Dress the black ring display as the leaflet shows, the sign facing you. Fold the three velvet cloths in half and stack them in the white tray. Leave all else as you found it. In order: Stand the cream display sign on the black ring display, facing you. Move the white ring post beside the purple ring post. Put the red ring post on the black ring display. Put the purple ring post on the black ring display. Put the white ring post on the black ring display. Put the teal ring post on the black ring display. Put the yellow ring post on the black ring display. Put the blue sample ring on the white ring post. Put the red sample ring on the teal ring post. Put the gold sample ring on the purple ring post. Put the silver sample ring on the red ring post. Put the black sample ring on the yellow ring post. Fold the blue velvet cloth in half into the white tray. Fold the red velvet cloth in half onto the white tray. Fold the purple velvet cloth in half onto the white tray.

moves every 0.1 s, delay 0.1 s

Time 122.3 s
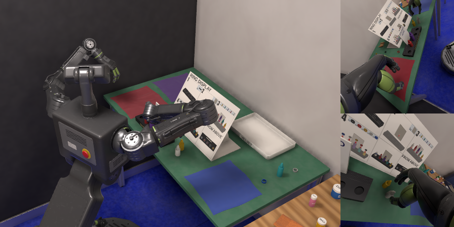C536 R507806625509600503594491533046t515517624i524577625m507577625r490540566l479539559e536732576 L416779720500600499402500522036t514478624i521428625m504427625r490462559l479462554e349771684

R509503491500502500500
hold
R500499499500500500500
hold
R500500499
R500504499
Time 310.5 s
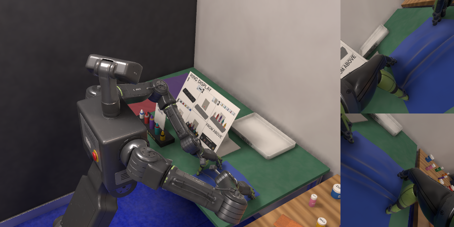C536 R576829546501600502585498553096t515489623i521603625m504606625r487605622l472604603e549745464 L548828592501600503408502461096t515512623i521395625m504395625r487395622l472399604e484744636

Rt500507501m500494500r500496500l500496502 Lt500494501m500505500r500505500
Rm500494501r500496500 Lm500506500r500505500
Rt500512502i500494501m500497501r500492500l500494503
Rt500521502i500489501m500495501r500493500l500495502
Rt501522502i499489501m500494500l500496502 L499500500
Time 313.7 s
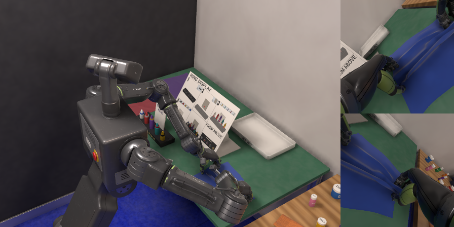C536 R576829546501600502585498553030t515527624i521569626m504575625r488567622l472569610e549745464 L549828592502600502408502461065t515493625i521413626m504413626r487412622l472410609e484744636

Rt501467498m500523500r500527500l499524494 Lt501521491i500492498m501485499r500490499l500493496
Rt501468494i500516496m500516498r500517498l502514494 Lt500499500i500497499m501488499
Rt500477493i500507497r500509497l502507496 Lt501489505m501490499
Rt500484494i501506498m499509498r500506498 L500500501499500500500t501488506m500493499
Rt500501501m499507499l499506497
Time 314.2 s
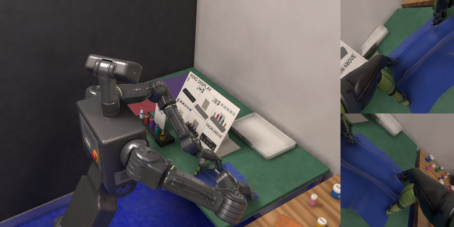C536 R575829546501600502585498553096t516483621i521604625m504602626r487603623l473599605e549745464 L548828592501600503408502461096t516519620i521396625m504392625r487393621l472398604e484744635

Rt500508503i500502499m499506499 Lt498497501
Rt500509503 Lt498497501m500499500
Lt498497501m500500501
Rt500503501m500501500 Lt498497501m500501501
Lm500502500
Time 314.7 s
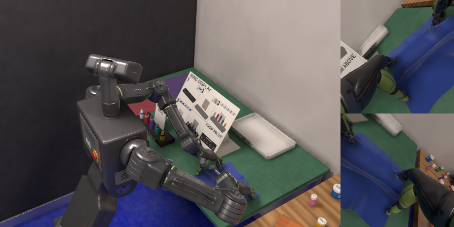C536 R576830546501600502585498553096t516486622i521606624m504609624r487606622l472605602e549745464 L548828592501600502408501461096t516514623i521394624m504390625r487393621l473398604e484744636

Rt499502501m500500501 Lm500502500
Rm500499501 Lt499498501m500503500
hold
Rt500502500m501499500 Lm500504501
Rm501498500
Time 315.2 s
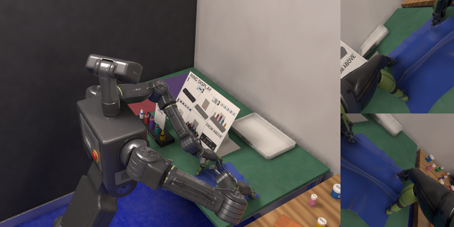C536 R576829546501600502585498553096t515487623i521606624m504609625r487606622l472605602e549745464 L548828592501600502408501461096t515512623i521394624m504391625r487393621l472398604e484744636

Rt500502500
Lt500498501m500504501
Rm500498500
Rt500502500m500497500
Rt500503500 Lm499504500
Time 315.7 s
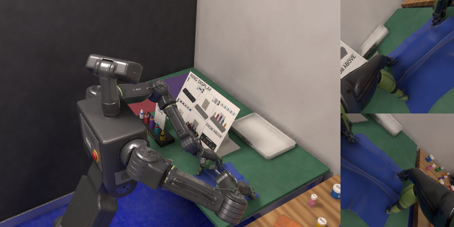C536 R576829546501600502585498553096t515490623i521606624m504607625r487606622l472605602e549745464 L548828592501600502408502461096t515512623i521394624m504393625r487393621l472398603e484744636

hold
Rt500502501m500498501
Rt500502501
Rm500497501 Lt501499501
hold
Rt501501500 Lm500502501
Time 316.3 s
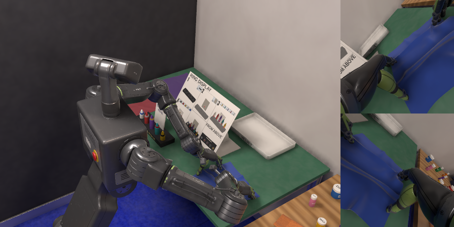C536 R576829546501600502585499553096t515491623i521606624m504607625r487606622l472605602e549745464 L548828592501600502408502461096t515512623i521394624m504394625r487393621l472398603e484744636

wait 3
Lm501501500
Lt501500500
hold
hold
Lt500502499
Lt500503499
Lt500504498
Lt500501500m500500501
Lt500499501
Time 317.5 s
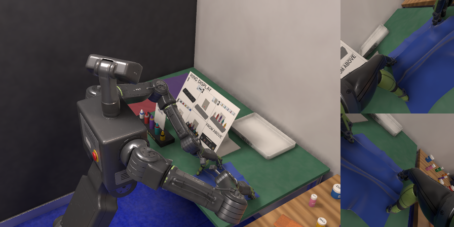C536 R576829546501600502585498553096t515491623i521606624m504607625r487606622l472605602e549745464 L548828592501600502408502461096t515514622i521394624m504394625r487393621l472397603e484744636

hold
Lt500499501
hold
hold
hold
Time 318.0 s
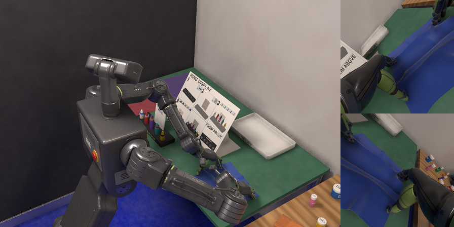C536 R576829546501600502585498553096t515491623i521606624m504607625r487606622l472605602e549745464 L548828592501600502408502461096t515513623i521394624m504394626r487393621l472397603e484744636

Lm500500499
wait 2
Lt500499501
Lm500500501
Rt501502500
Lt500499500
Rt501502501
Rt501501501
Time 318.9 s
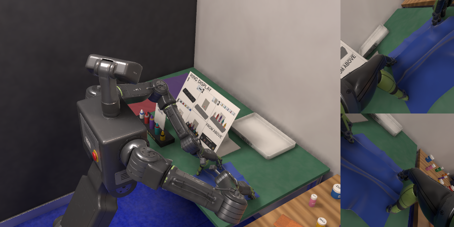C536 R576829546501600502585498553096t516492623i521606624m504607625r487606622l472605602e549745464 L548828592501600502408502461096t515512623i521394624m504394625r487393621l472397603e484744636

hold
Rm501497500
Rt501500500 Lm501500500
hold
Lt500499500
Rm500499501
Lt500498500
Rm499499501 Lt500498500
Rm499500500 Lt500497500
hold
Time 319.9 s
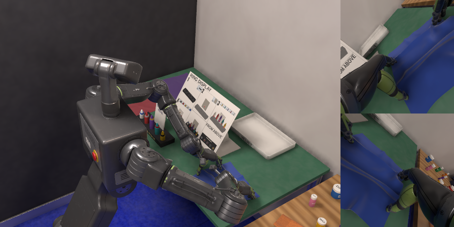C536 R576829546501600502585499553096t516492623i521606624m504605625r487606622l472605602e549745464 L548828592501600502408502461096t515509623i521394624m504394625r487393621l472397603e484744636

L499500500t500497501
Lt500499501
hold
Rm500501500
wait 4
Rm499501500
hold
Rm499502500
Lt501500500
hold
hold
Lm500501501
hold
hold
Rm500502499
hold
Lt501499500m501500500
hold
Rm500499501
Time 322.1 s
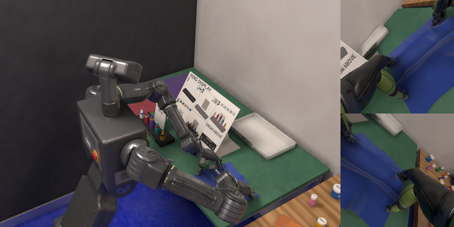C536 R576829546500600501585499553096t516492623i521606624m504608625r487606622l472605602e549745464 L548828592501600502408502461096t516509623i521394624m504394626r487393621l472397603e484744636

R499500500500500499500 L499500500500500500500
R498499500501500498500 L499500500500500499500
R498499500502500497500m500499500 L498499500501500497500m500500499
R498498500503500495500 L498498500502500495500
R497498501503500496500e494511493 L498498500502500495500
R496499499502500497500e487523488 L497499499
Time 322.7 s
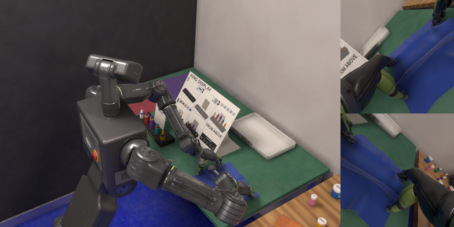C536 R576829546504600504585495553096t516492623i521606624m504606625r487606622l472605602e548746463 L548827592504600504408505461096t515509623i521394624m504394625r487393621l472397603e484745636

R495499498e481531485 L497500499501500498500m500500501
R495500496e478533485 L496500499
R495500497e476534488 L495500499
R494500496t502498499e473536490 L495500499
R495500494e473533491 L495501499
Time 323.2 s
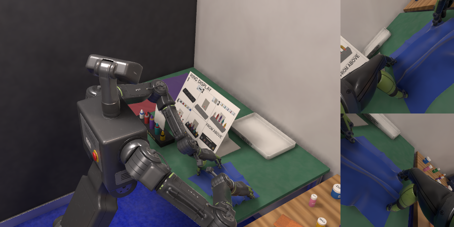C536 R574828545506600505584492553096t516495624i521606624m504606625r487606622l472605602e539760456 L547827592507600505408508461096t515506624i521394624m504394626r487393621l472397603e483745636

R496500493e477526494 L495500499
R496500495t500497500e483517497 L494500499
R496500496t498497500e488511498 L495500499
R497500497t498498500e492507499 L496500499
R497500498t497498500e495505499 L496501499
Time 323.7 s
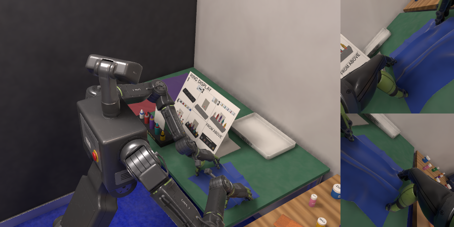C536 R572828542506600505584492553096t518495624i521606624m504606625r487606622l472605602e528771453 L545827591507600505408509461096t516505624i521394624m504394626r487393621l472397603e483745636

R497500498e496503499
Rt497497499e498502499
Rt497496498
R499500499t497496498
Rt497496499
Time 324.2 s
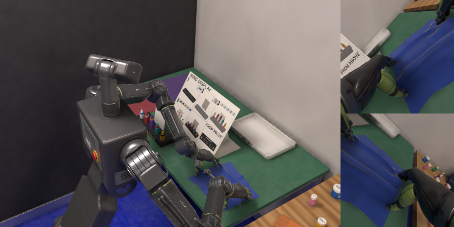C536 R571828542506600505584492553095t517496624i521606624m504606625r487606622l472605602e527773453 L545827591507600505408509461095t516504624i521394624m504394626r487393621l472397603e483745637

Rt497498500
hold
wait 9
R498500499 L497500500
R498500498 L496500499
R497499497 L496500499
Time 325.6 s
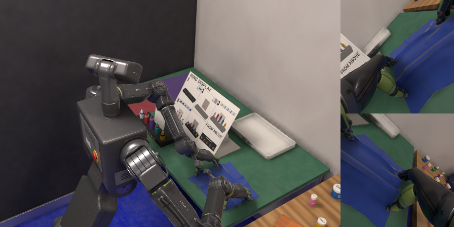C536 R571828542506600505584492553096t516495624i521606624m504606625r487606622l472605602e527772452 L545827591507600505408508461095t516504624i521394624m504394626r487393621l472397603e483745637

R496499497500500500500e494504498 L496500499
R496499497t498498499e493505498 L496501499
R496499498e496503498 L495501498
R497499499t500499500e499501499 L495501498t500504499
L495501498
